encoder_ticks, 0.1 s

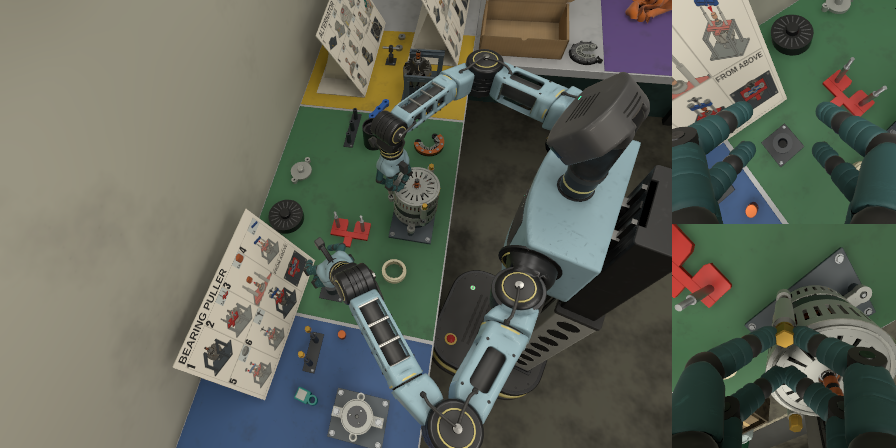R joints 90 20 -86 89 -85 94 3, 453 -19 175, -9 3 -100, -38 -92 1, 8, tips 19 -11 130, 19 13 130, -19 5 130, -19 -5 130. L joints 81 91 -76 126 -95 53 -77, 494 299 236, 61 -28 -74, -42 -91 0, 47, tips 19 32 131, 19 -32 131, -19 -32 131, -19 32 131. Torso joints 707. Base. Camera 168 585 1198, 32 -36 -88, -87 -48 -12
3067,2271,1074,3066,1077,3121,2080,8,19,-11,130,19,13,130,-19,5,130,-19,-5,130,2969,3087,1188,3483,966,2648,1167,47,19,32,131,19,-32,131,-19,-32,131,-19,32,131,707,0,0,2048

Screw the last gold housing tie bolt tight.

3069,2276,1073,3076,1065,3087,2468,0,19,3,124,19,-10,119,-19,-15,118,-19,16,118,2969,3088,1188,3485,966,2648,1167,47,19,32,132,19,-32,131,-19,-32,131,-19,32,131,707,0,0,2048
